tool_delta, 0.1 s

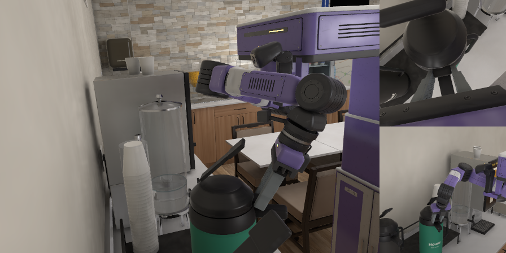R 139 339 586, -43 90 11, 24 0 97, 40. Camera 1650, -2 26 96, 100 7 0

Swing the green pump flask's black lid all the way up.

R502500498500498500492
